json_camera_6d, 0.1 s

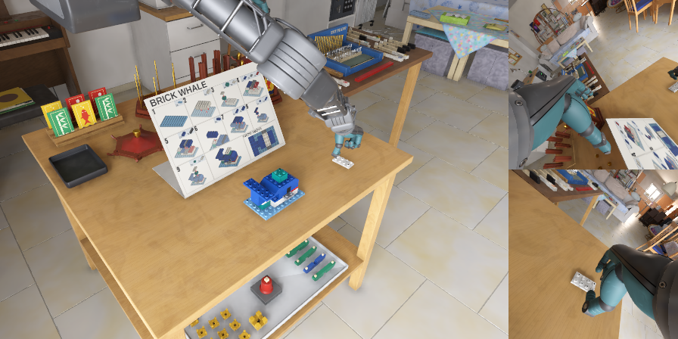R 284 -55 1182, -1 78 63, 70 -44 57, 27, tips 16 18 106, 16 76 108, 6 43 74, -10 40 66. L -3 -433 1133, 0 78 62, -76 40 -51, 96, tips 15 12 123, 21 -106 124, 4 -106 125, -13 -107 122. Base. Camera 747, 0 -78 -62
{"right": {"position": [0.284, -0.055, 1.182], "rotation": [-0.717, -0.444, 0.538, 0.697, -0.441, 0.565], "gripper": 0.027, "thumb": [0.016, 0.018, 0.106], "index": [0.016, 0.076, 0.108], "middle": [0.006, 0.043, 0.074], "ring": [-0.010, 0.040, 0.066]}, "left": {"position": [-0.003, -0.433, 1.133], "rotation": [0.648, 0.478, -0.593, -0.762, 0.402, -0.508], "gripper": 0.096, "thumb": [0.015, 0.012, 0.123], "index": [0.021, -0.106, 0.124], "middle": [0.004, -0.106, 0.125], "ring": [-0.013, -0.107, 0.122]}, "base": [0.000, 0.000, 0.000]}

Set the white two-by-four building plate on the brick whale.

{"right": {"position": [0.298, -0.045, 1.203], "rotation": [-0.715, -0.444, 0.541, 0.699, -0.442, 0.561], "gripper": 0.027, "thumb": [0.016, 0.018, 0.106], "index": [0.016, 0.076, 0.108], "middle": [0.006, 0.043, 0.074], "ring": [-0.010, 0.040, 0.066]}, "left": {"position": [-0.003, -0.433, 1.133], "rotation": [0.648, 0.477, -0.594, -0.762, 0.401, -0.508], "gripper": 0.096, "thumb": [0.015, 0.012, 0.123], "index": [0.021, -0.106, 0.124], "middle": [0.004, -0.106, 0.125], "ring": [-0.013, -0.107, 0.122]}, "base": [0.000, 0.000, 0.000]}
